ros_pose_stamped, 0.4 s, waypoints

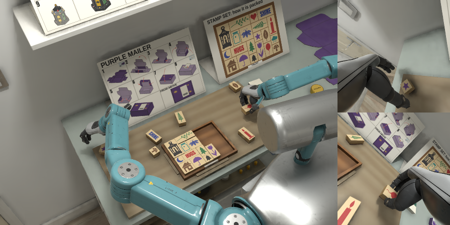R 476 -230 98, 0 -1 -100, 99 -14 0, 27, tips 15 26 124, 21 67 125, 4 68 125. L 702 320 94, 0 0 -100, -78 -63 0, 87, tips 15 4 124, 21 -98 125, 4 -98 125. Base. Camera -127 547 1182, 55 -36 -76, -60 -80 -5
right_pose: {position: {x: 0.4761, y: -0.2304, z: 0.0980}, orientation: {x: 0.754, y: 0.657, z: -0.002, w: 0.002}}
right_gripper: {position: 0.0269}
right_thumb: {thumb_x: 0.0155, thumb_y: 0.0258, thumb_z: 0.1242}
right_index: {index_x: 0.0211, index_y: 0.0675, index_z: 0.1253}
right_middle: {middle_x: 0.0037, middle_y: 0.0679, middle_z: 0.1250}
left_pose: {position: {x: 0.7020, y: 0.3196, z: 0.0936}, orientation: {x: -0.902, y: 0.432, z: 0.002, w: 0.001}}
left_gripper: {position: 0.0874}
left_thumb: {thumb_x: 0.0147, thumb_y: 0.0043, thumb_z: 0.1245}
left_index: {index_x: 0.0211, index_y: -0.0979, index_z: 0.1255}
left_middle: {middle_x: 0.0039, middle_y: -0.0983, middle_z: 0.1253}
base: {forward: 0.0000, left: 0.0000, turn_left: 0.000}

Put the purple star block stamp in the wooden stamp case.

right_pose: {position: {x: 0.4522, y: -0.1651, z: 0.0977}, orientation: {x: 0.524, y: 0.852, z: -0.001, w: -0.003}}
right_gripper: {position: 0.0123}
right_thumb: {thumb_x: 0.0164, thumb_y: 0.0363, thumb_z: 0.1219}
right_index: {index_x: 0.0208, index_y: 0.0617, index_z: 0.1239}
right_middle: {middle_x: 0.0038, middle_y: 0.0649, middle_z: 0.1239}
left_pose: {position: {x: 0.7020, y: 0.3197, z: 0.0941}, orientation: {x: -0.902, y: 0.431, z: 0.002, w: 0.001}}
left_gripper: {position: 0.0870}
left_thumb: {thumb_x: 0.0148, thumb_y: 0.0044, thumb_z: 0.1245}
left_index: {index_x: 0.0210, index_y: -0.0978, index_z: 0.1255}
left_middle: {middle_x: 0.0039, middle_y: -0.0981, middle_z: 0.1253}
base: {forward: 0.0000, left: 0.0001, turn_left: 0.000}
